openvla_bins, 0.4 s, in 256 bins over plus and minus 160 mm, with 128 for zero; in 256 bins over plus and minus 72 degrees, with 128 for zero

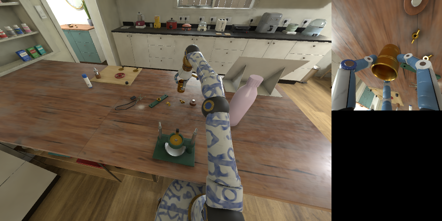R 114 -188 800, -8 41 91, -84 47 -29, 51, tips 0 -33 146, 30 17 146, -28 17 146. Base. Head 11 46. Camera 556, 0 -70 -72

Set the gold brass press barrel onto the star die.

123 129 109 128 128 128 66 128 128 128 128 128 128 128 128 128 128 128 128 128 128
